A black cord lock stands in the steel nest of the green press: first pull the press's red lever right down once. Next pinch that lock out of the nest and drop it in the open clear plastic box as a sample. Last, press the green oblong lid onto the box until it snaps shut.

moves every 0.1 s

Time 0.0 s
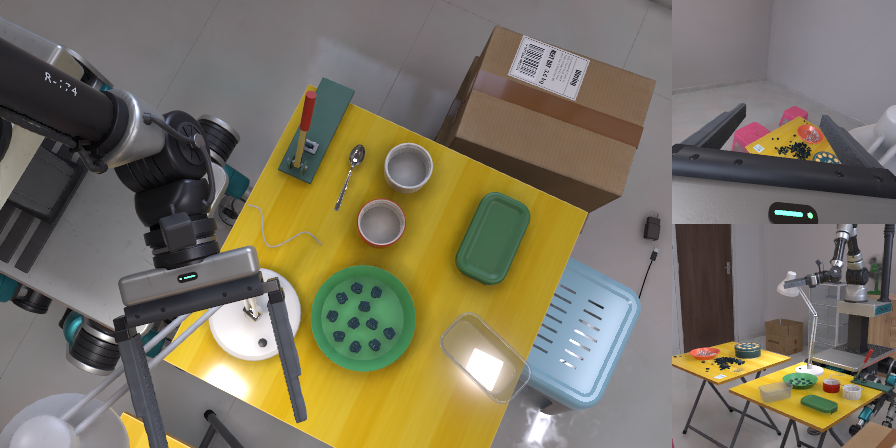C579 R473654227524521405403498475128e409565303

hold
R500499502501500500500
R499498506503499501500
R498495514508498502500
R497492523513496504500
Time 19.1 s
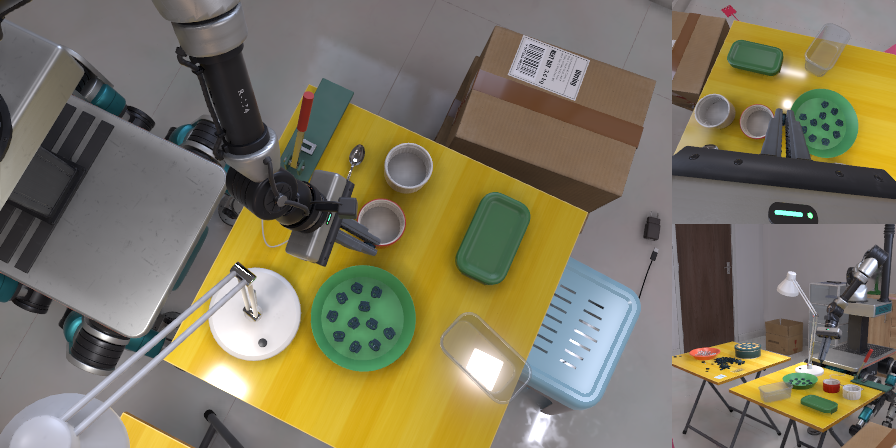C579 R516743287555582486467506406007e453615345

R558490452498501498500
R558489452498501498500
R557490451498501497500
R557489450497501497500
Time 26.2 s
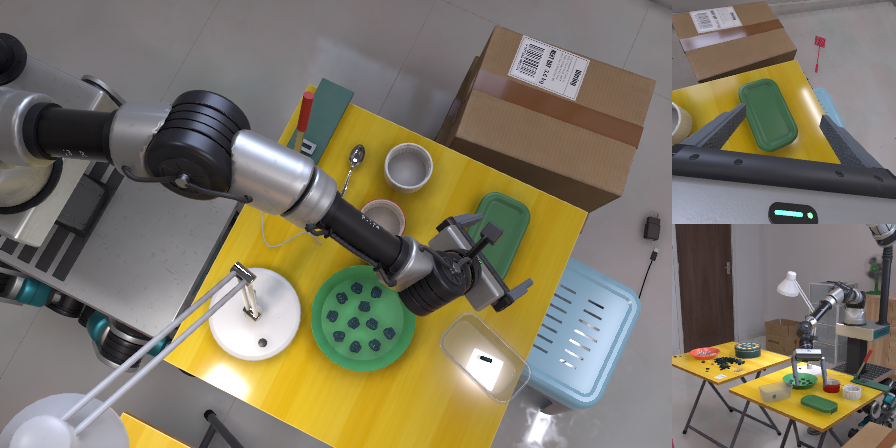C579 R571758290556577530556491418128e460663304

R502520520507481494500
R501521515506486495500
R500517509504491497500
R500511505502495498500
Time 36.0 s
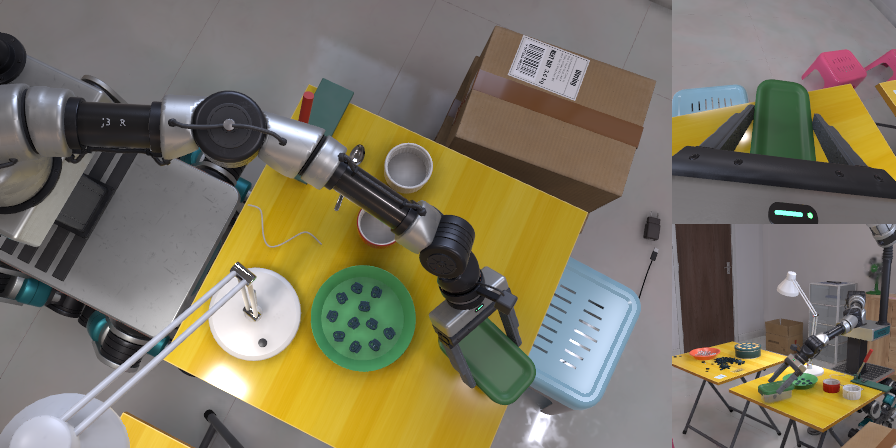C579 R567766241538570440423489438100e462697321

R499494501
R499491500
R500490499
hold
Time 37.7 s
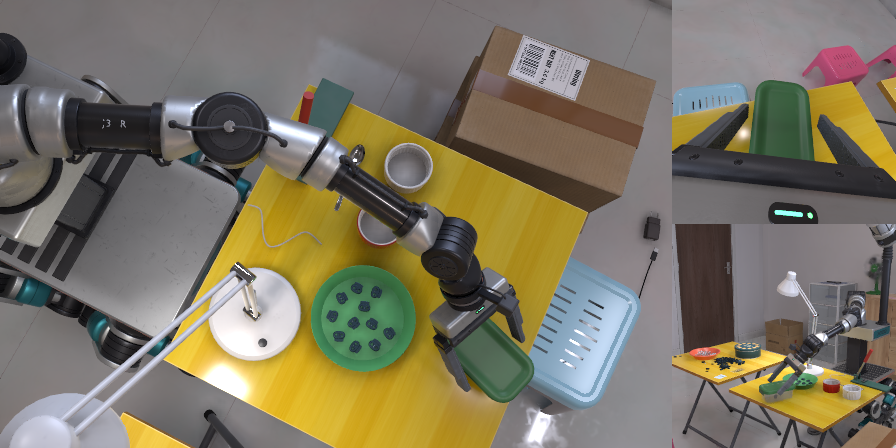C579 R567766241537572441422490438120e463696320

R498488504500500500505
R495474509
R492462514
R488454519
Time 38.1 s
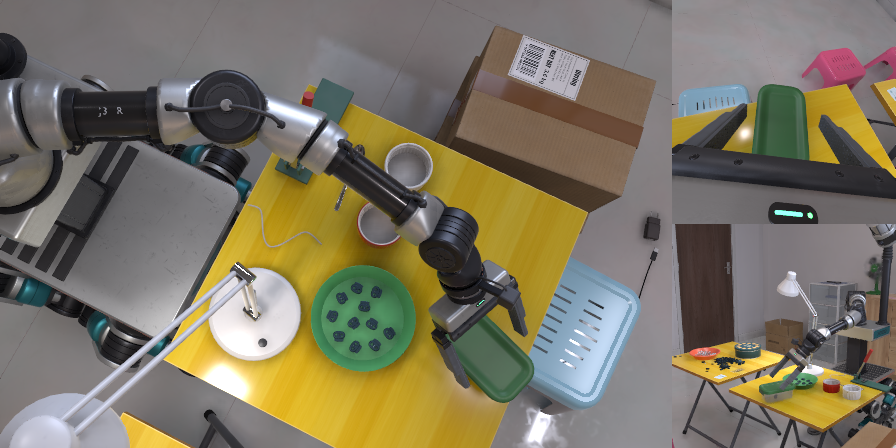C579 R565758244538572441422490438125e463691326

R485454522500501500503
R486462520
R489472516
hold
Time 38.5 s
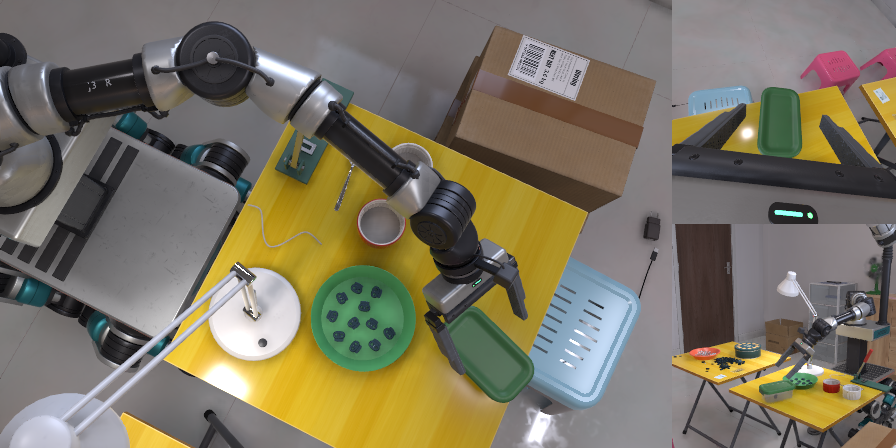C579 R561746250537572441422490438128e461681338

hold
hold
R499499500
hold
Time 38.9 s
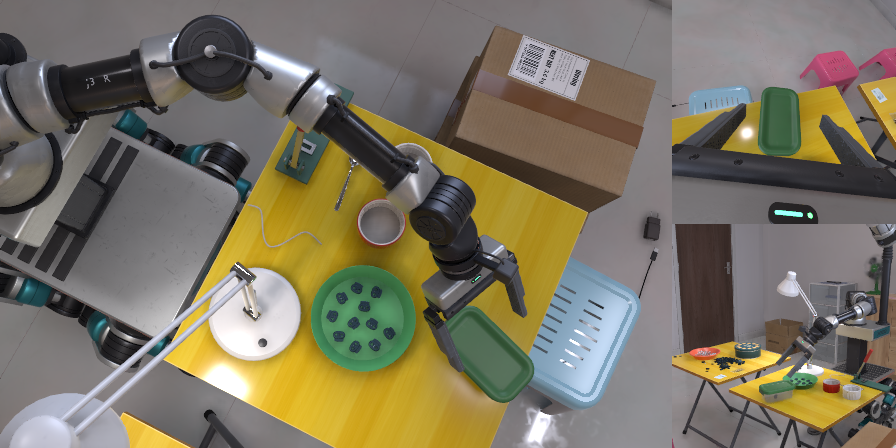C579 R561745251537572441422490438128e461680339

hold
R500500500
hold
hold
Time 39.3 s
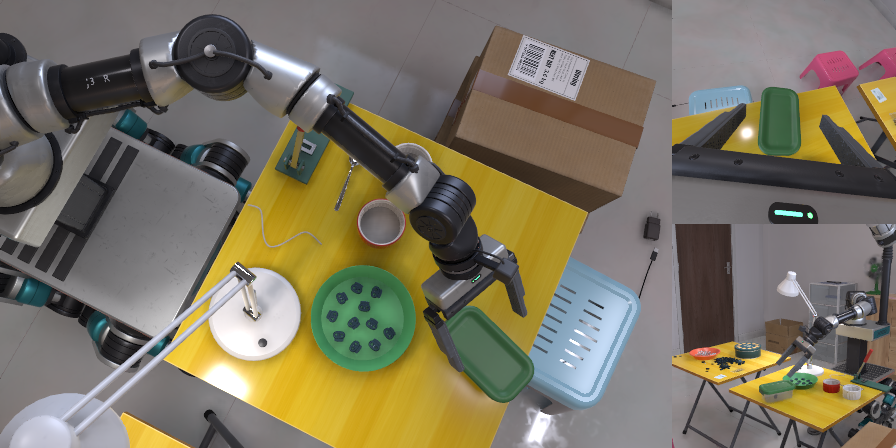C579 R561745251537572441422490438128e461680339

hold
hold
hold
hold
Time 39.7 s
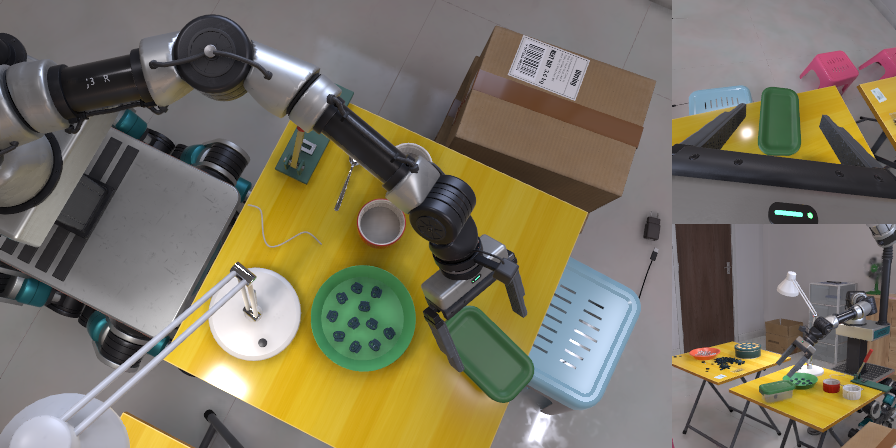C579 R561745251537572441422490438128e461680339

done
